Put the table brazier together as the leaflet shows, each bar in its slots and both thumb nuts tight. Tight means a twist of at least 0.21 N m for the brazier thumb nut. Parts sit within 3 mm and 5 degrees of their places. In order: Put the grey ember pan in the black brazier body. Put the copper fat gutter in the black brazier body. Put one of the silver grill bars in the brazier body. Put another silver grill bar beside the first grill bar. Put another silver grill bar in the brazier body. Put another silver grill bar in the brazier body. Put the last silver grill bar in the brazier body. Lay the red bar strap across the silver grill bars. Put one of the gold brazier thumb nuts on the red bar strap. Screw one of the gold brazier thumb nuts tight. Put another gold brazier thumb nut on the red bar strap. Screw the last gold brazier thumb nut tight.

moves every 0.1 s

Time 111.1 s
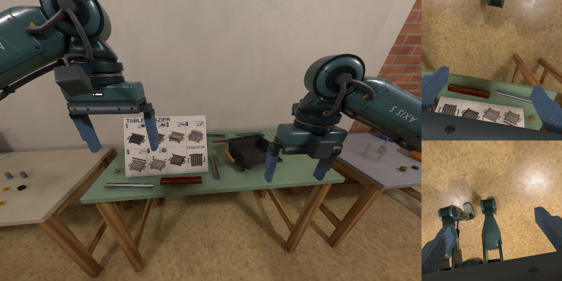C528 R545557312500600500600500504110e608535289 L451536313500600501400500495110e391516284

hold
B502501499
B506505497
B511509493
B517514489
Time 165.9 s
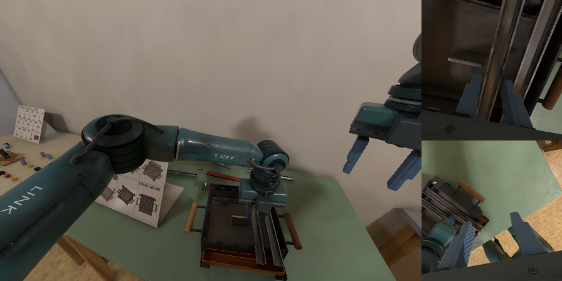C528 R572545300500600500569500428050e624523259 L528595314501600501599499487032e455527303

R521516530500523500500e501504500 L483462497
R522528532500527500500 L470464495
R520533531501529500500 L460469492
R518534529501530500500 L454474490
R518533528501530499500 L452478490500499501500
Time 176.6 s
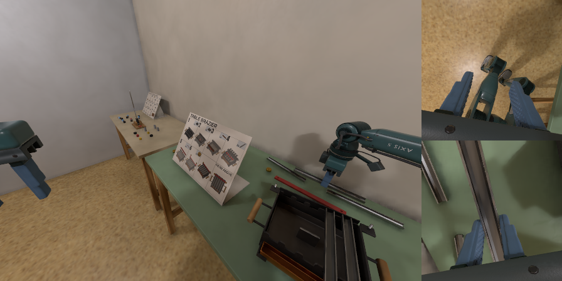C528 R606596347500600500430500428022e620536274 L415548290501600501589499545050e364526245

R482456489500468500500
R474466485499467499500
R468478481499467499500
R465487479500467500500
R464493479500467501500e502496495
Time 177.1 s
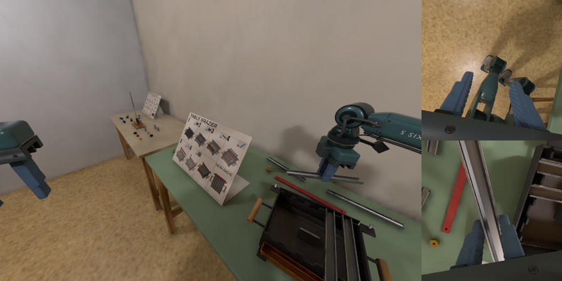C528 R590582338501600501485501401022e621532270 L415548290501600501589499545050e364526245

R464494479499467501500e499494500
R463494479499467500500
R463494478500467500500
R462494477500467500500
R460494477499468500500
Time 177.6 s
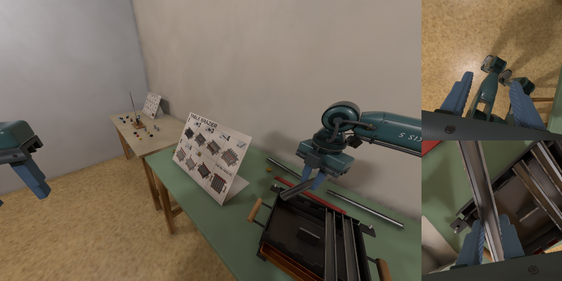C528 R570579326500600500546500411022e620530271 L415548290501600501589499545050e364526245

R457494476499468500500
R457496475500470500500e490490513
R465504479500476501500
R476511486499484501500
R489510494499492501500
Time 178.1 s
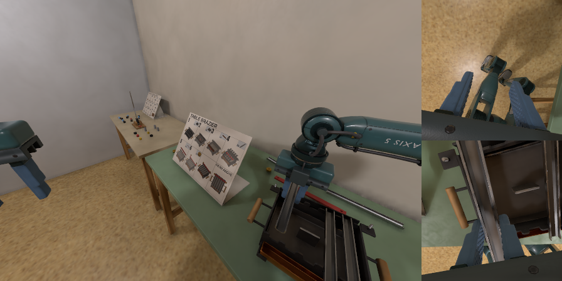C528 R552581316500600499580500439022e616527277 L415548290501600501589499545050e364526245

R497504498500497500500
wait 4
R500499501
hold
hold
hold
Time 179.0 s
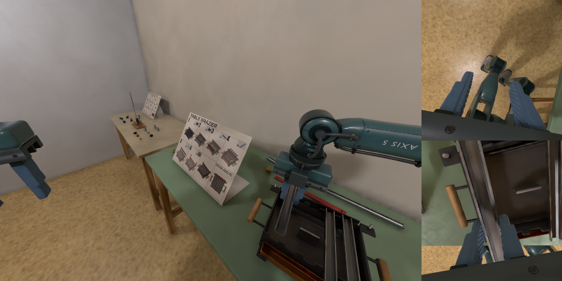C528 R552581316500600500580500440022e616528278 L415548290501600501589499545050e364526245

R498511501
R497523501500501500500
R498531501
R499533501
R499528500
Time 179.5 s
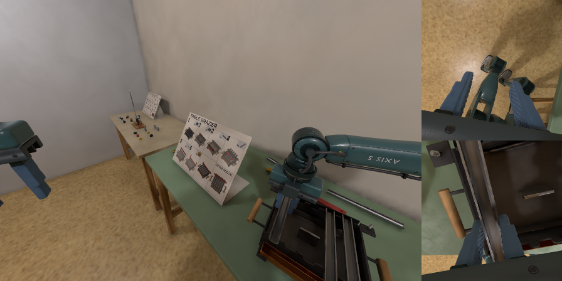C528 R551593316500600500580500440022e615532280 L415548290501600501589499545050e364526245

R500519500500500500500
R500514500
R500512500
R500506500
hold
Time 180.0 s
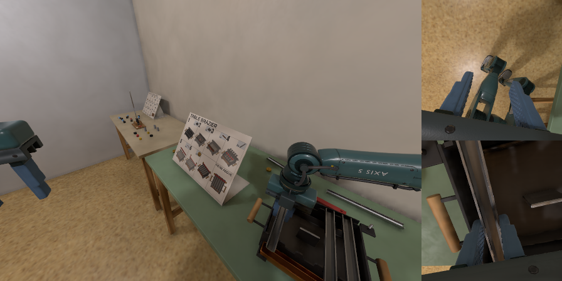C528 R551601316500600500580499440022e615535281 L415548290501600501589499545050e364526245

R499500500
hold
R499501500500500500515
R500501500500500500505
hold
R500500500
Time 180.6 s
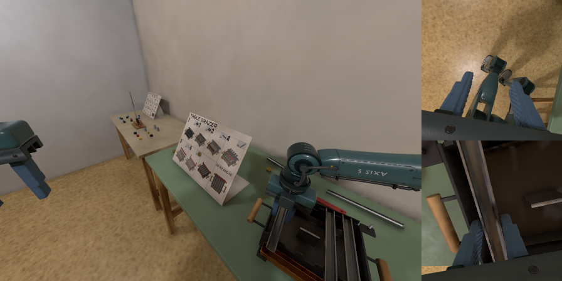C528 R551601316500600499580499440027e615535281 L415548290501600501589499545050e364526245

R500499500e498496501
R500492500
R501483501500501500523
R506473502500506500500
R514467503500511500500
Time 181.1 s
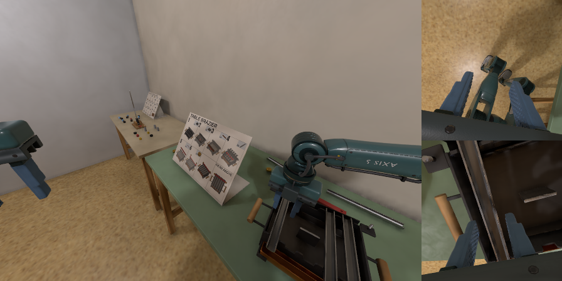C528 R552592317500600499576499435042e616532279 L415548290501600501589499545050e364526245

R530473507500516500500
R544485511500521500500
R552497513500524500500
R553505514500525500500
R552508514500527499500e510505479
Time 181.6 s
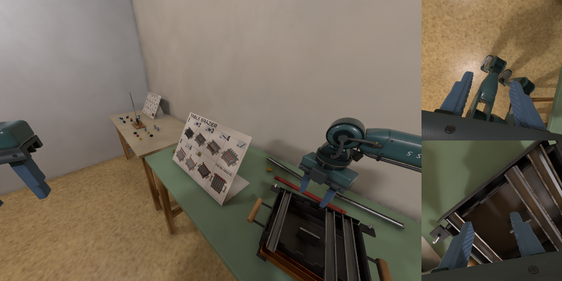C528 R577588323500600499543500410050e623534266 L415548290501600501589499545050e364526245

R552509513499529499500
R552508513500529500500
R552509513500530500500
R552509514500530499500
R551509514500529499500
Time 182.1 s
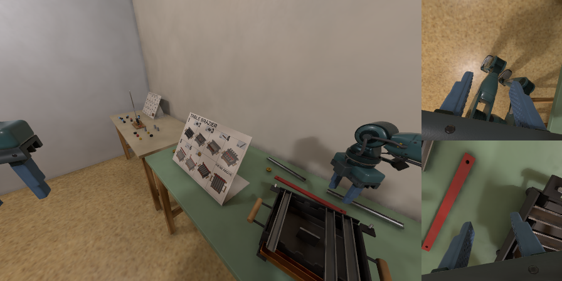C528 R605593330500600498489498401050e626537259 L415548290501600501589499545050e364526245

R551509514501529499500
R552509513501528499500
R552509514500527499500
R550510514500525500500e495498513
R548511514501522500500e493496517
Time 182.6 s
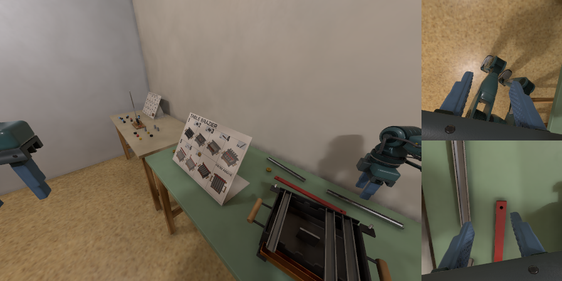C528 R634599336499600499442498419050e625538262 L415549290501600501589499545050e364526245

R544514512501519499500e492499520
R533516510500514499500e491504519
R521517507500509499500
R510511504501505499500
hold
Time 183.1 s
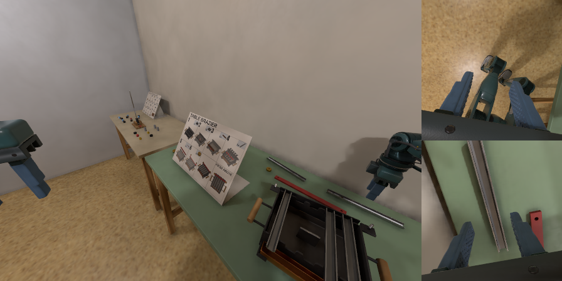C528 R647605340500600499427500432050e622539270 L415548290501600501589499545050e364526245

hold
hold
hold
hold
R500509500500499500494
R501519499
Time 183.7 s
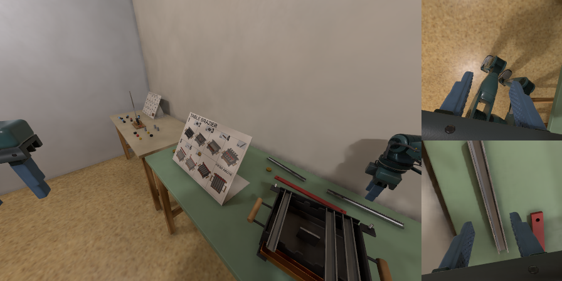C528 R647607340501600500427500431044e622539271 L415548290501600501589499545050e364526245

R501527499
R500531500
R500528501500500501500
R500522500
R500516500
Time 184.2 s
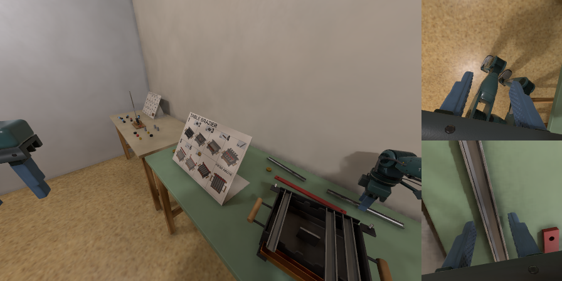C528 R647621339500600499427499431044e620545273 L415548290501600501589499545050e364526245

R500511500
R500506500
hold
hold
hold
R500500500500500500460
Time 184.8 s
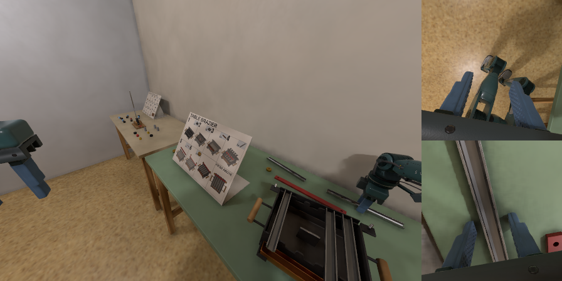C528 R647623340500600499428499431043e620546274 L415548290501600501589499545050e364526245

R500500500500500500460
R500500500500500500462
hold
hold
hold
R500496500
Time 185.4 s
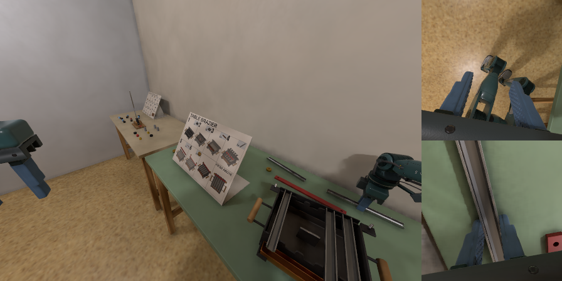C528 R647623340500600499428500431022e620546274 L415548290501600501589499545050e364526245

R500488500500499500500
R499475500500496500500
R497462499500491500500
R491454497500485500500
R484451494500481499500
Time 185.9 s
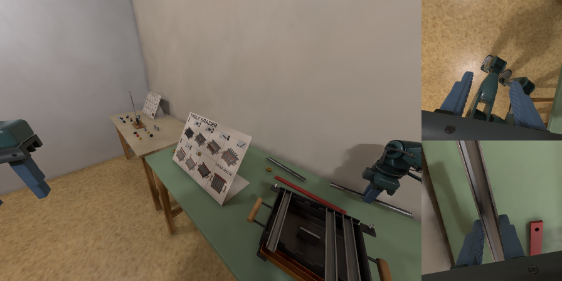C528 R645609339500600499437499422022e622541269 L415548290501600501589499545050e364526245

R474455490500478499500
R464463486500475500500
R456473484499474500500
R451481483499473500500
R449486482499472501500
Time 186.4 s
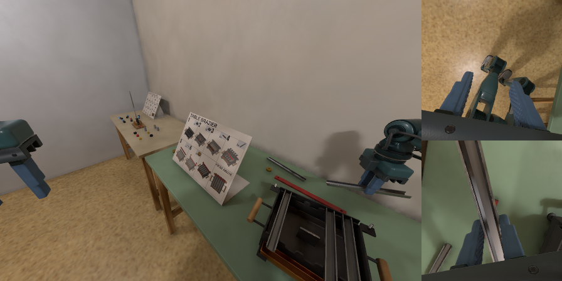C528 R625591332501600500478500402022e627538258 L415548290501600501589499545050e364526245

R448488481499471501500
R448488481499470501500e501496494
R448488482499471500500
R447489482499471500500
R447489481499471501500
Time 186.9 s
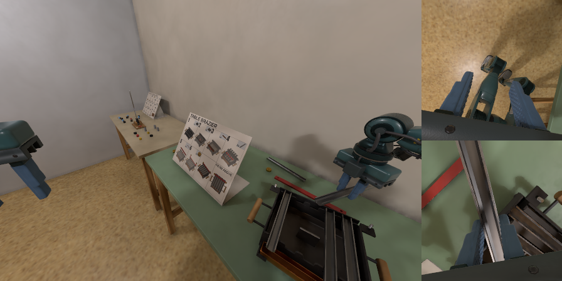C528 R597585323502600500532499405022e627537256 L415548290501600501589499545050e364526245

R448489482499473501500
R447489482499475501500
R447490482499476501500e492488519
R448492481499478501500e490486521
R454497483500482501500
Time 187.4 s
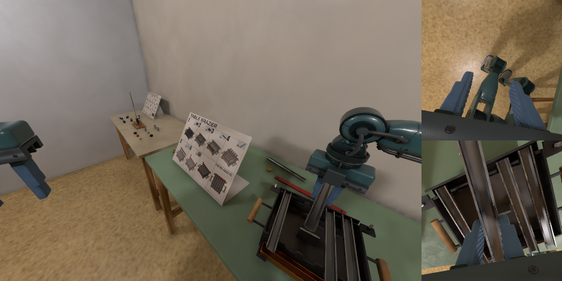C528 R569579313501600500571499430022e624532264 L415548290501600501589499545050e364526245

R465505488500487501500
R479508493499492501500
R491506497
hold
R500500500500500500500
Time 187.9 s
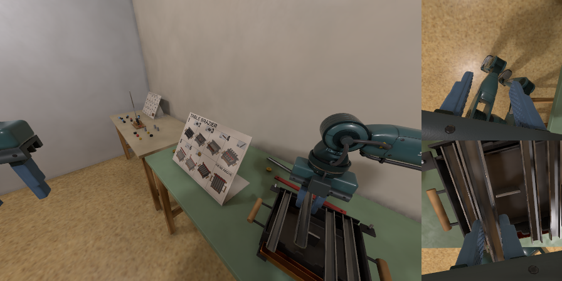C528 R559581310500600499580499440022e621530269 L415548290501600501589499545050e364526245

R500499500
R500505501
R499517502
R498528502
R499533502
R499530501
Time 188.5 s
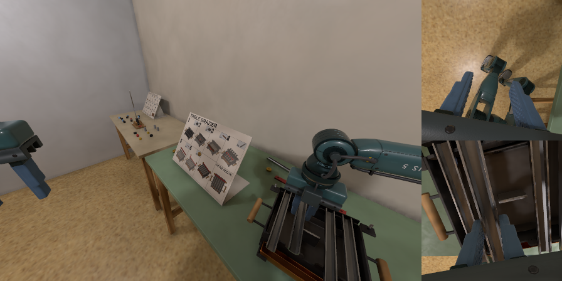C528 R559592310501600499580499440022e621534270 L415548290501600501589499545050e364526245

R500523501
R500517500e500502501
R500513500
R500509500
R500504500
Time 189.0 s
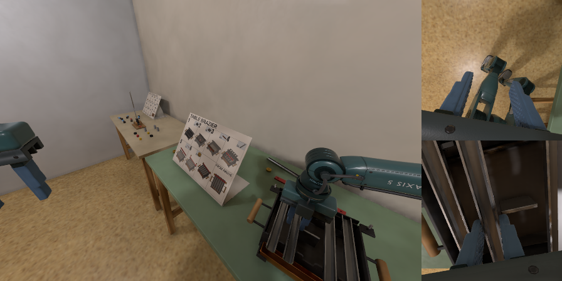C528 R559602311501600499580499440022e621536271 L415549290501600501589499545050e364526245

hold
hold
R500501500499500500515
R500501500499500500505
hold
hold
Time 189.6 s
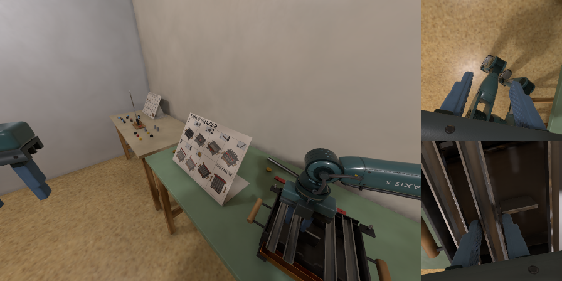C528 R559602310500600498580499440027e621536272 L415549290501600501589499545050e364526245

hold
hold
R500495500
R500488500
R502478501501504500523
R507468502500510500500
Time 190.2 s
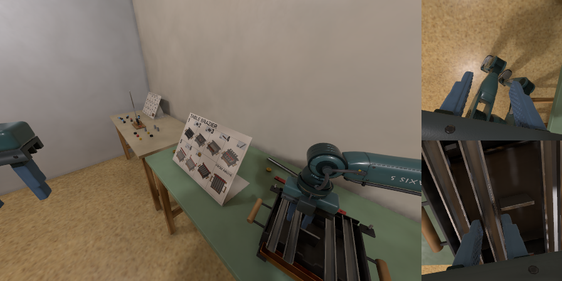C528 R559597311500600499579499438028e621535271 L415549290501600501589499545050e364526245

R518468507500517500500
R534479513500524500500
R544493517500528500500
R547503518500531500500
R546508517500531499500
